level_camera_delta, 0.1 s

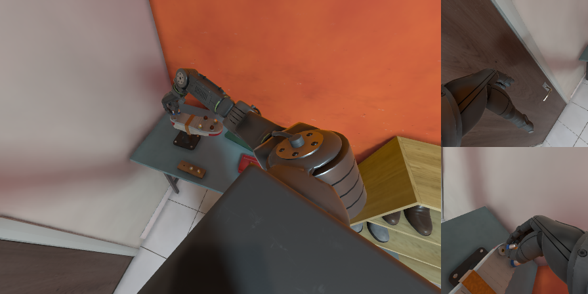R -221 538 584, 0 100 0, -99 0 17, 9, tips 12 25 104, 20 45 105, 5 48 105, -9 36 47, -18 35 43. L -520 -30 -200, 0 100 0, 76 0 -65, 81, tips 13 10 103, 18 -89 104, 3 -89 105, -11 -90 102, -24 -88 86. Base. Head -50 54. Camera 1523, 0 81 58, 100 0 0

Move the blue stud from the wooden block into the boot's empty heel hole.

R500506500500500502491t499508498i500499500m500493497r500500500l500500500 L500500500500500500500 B500500500
